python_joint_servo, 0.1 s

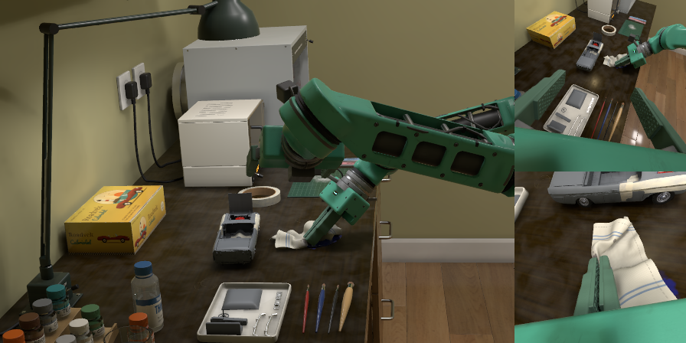R joints -3 -45 44 77 36 -41 155, 437 -154 6, 66 28 -70, 39 -92 0, 2. L joints 16 -28 42 96 101 -120 141, 422 143 252, 28 -81 -51, -96 -26 -12, 104. Torso joints 506. Base. Camera 258 1302 606, 17 -94 -29, -98 -16 -7
right.servo_j([-0.050, -0.782, 0.769, 1.344, 0.633, -0.709, 2.700])
right.gripper.move(0.002)
left.servo_j([0.283, -0.484, 0.725, 1.668, 1.758, -2.094, 2.463])
left.gripper.move(0.104)
torso.move(0.506)
base.move(0.000, 0.000, 0.000)

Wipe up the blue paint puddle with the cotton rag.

right.servo_j([-0.070, -0.782, 0.770, 1.342, 0.630, -0.708, 2.704])
right.gripper.move(0.005)
